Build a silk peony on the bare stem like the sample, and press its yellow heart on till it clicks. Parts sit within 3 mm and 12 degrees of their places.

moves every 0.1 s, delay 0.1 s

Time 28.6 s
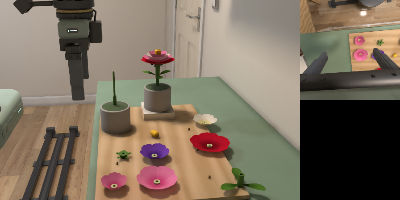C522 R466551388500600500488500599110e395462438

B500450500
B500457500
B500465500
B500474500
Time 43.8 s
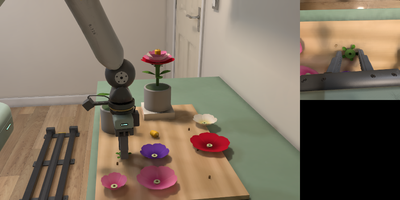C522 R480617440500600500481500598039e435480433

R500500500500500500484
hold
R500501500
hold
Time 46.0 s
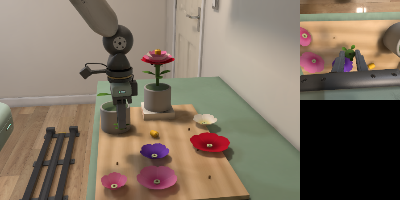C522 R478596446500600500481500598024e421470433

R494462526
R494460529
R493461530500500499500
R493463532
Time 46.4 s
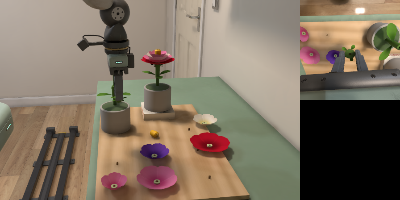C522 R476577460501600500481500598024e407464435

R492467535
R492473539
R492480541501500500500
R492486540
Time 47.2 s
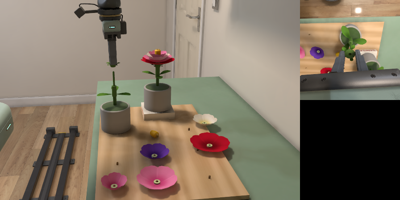C522 R470565486502600501481500598024e403464441

hold
hold
hold
R500502500
R500503500
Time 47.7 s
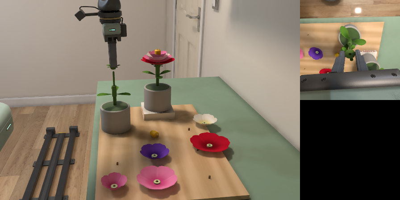C522 R470566487502600501481499598024e404464441

R500505500
R500508500
R500513500
R500517500
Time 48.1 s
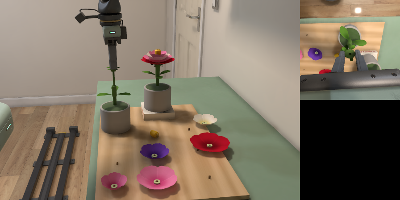C522 R470569487502600501481499598024e405464442

R500520499
R500521500
R500517500
R500511500
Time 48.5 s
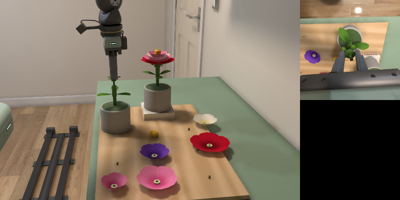C522 R470577487502600501481500598024e408466443

R500505500
hold
hold
hold
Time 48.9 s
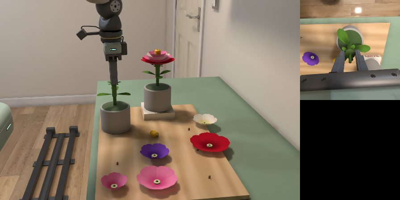C522 R470580487502600501481500598024e410467444

R500499500500500500512
hold
hold
hold
R501498500
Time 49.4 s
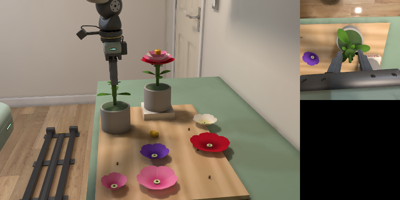C522 R470580487502600501481500598036e410467444

R503494499
R510490495
R520488489
R532492483
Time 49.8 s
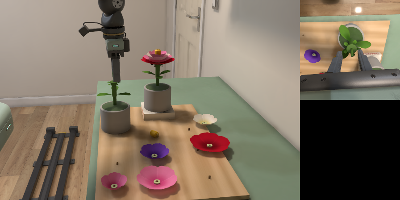C522 R473576485502600501481500598036e410466443

R542500479
R546509477500499500540
R544518477500499500540
R542525478499499500540
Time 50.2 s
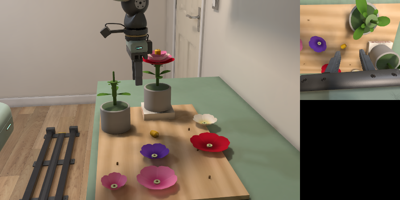C522 R493579474501600501480499598075e423473442

R541530479499499500536
R540532480500500500500
R540533480
R540533480500499500500
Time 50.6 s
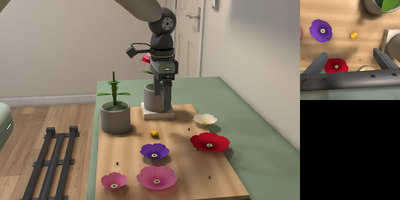C522 R512593465500600500480500598110e439486441

R540532479
R539532480
R537531481
R531525484
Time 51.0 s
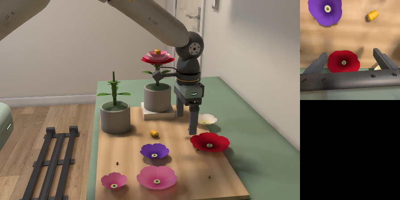C522 R527605457500600500479500598110e450498439

R522517489
R512510494
R505504498
hold
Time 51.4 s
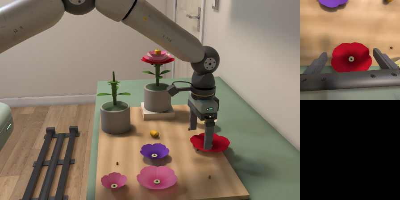C522 R535612453500600500479500598110e458510437

hold
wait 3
R500500501
hold
hold
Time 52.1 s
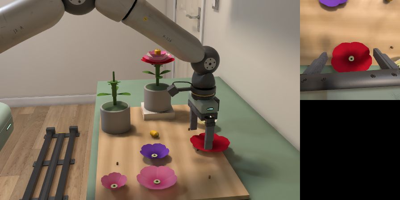C522 R535612453500600500479500598110e457510437

hold
R500504501
R501508501500499500500
R501513501
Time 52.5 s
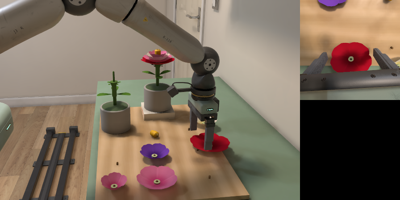C522 R535614454500600500478500598110e458511437

R501516500
R501513500
R500508500
hold
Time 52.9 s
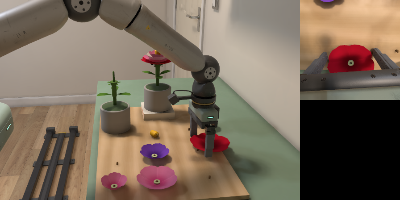C522 R536619454500600500478500598110e459514437

R500501500
R500500500500500500482
hold
hold
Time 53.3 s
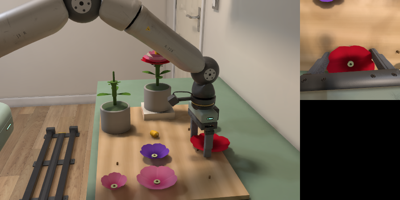C522 R536620454500600500478500598097e459514437

hold
hold
hold
hold
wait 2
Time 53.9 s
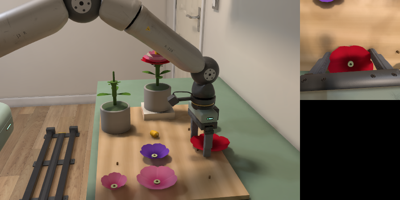C522 R535620454500600500478500598093e459514438

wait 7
R500497500
R500492500
R498483501
R495475502
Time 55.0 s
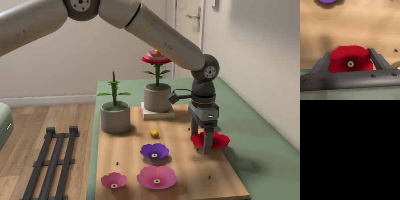C522 R535616454500600500478500598092e458512437

R487469506
R481470509
R481478508
R485487506500501501500
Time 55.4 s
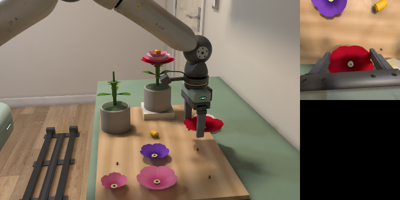C522 R529604457501600500478500598092e453503438

R492494503
hold
hold
hold
R499499501
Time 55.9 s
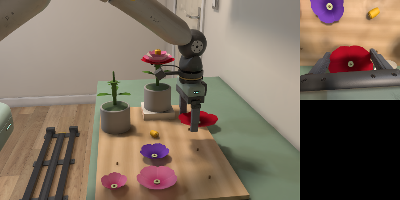C522 R526602458500600500479500598092e450498438

R494496503
R486491506
R475482511
R466475515
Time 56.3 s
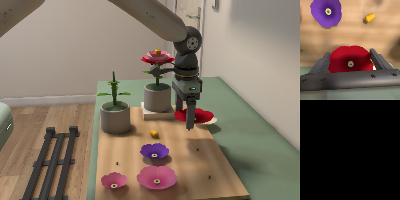C522 R522599460500600500479500598092e448495439

R461471517
R458471518500501501500
R457471518
R458470519
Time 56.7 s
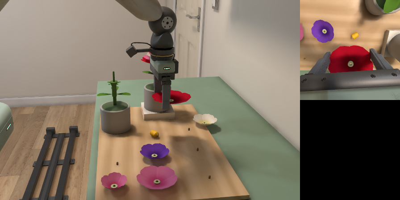C522 R502585468500600500480500598092e431478441

R458470519
R457471518500501501500
R457472518
R457474519
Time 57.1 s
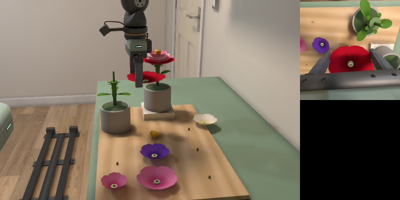C522 R483572476500600500480500598092e414468441

R456477519
R458482519
R466491515500501501500
R477501510
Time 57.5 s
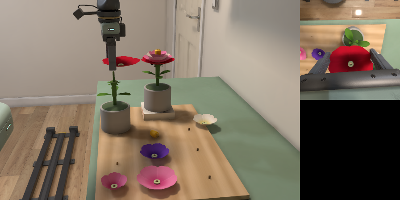C522 R465565484499600500481500598092e401462439

R489507505
R496508502500500500500
R500505501
R500502500
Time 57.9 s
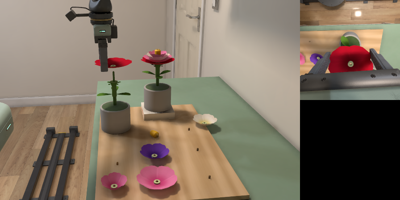C522 R462567486499600500482500598092e400462439

hold
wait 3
R500501500
R500502500
R500504500
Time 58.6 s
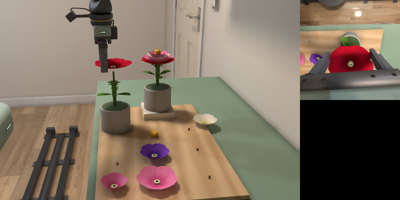C522 R462568485499600500481500598092e400462440

R500506500
R500507500
R500506500
R500504500
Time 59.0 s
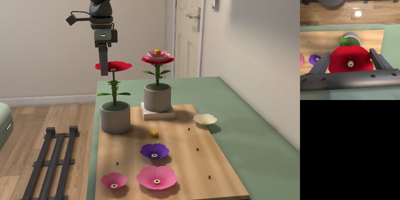C522 R462571485499600500481500598092e402463440

R500502500
R501501500
hold
R500500500
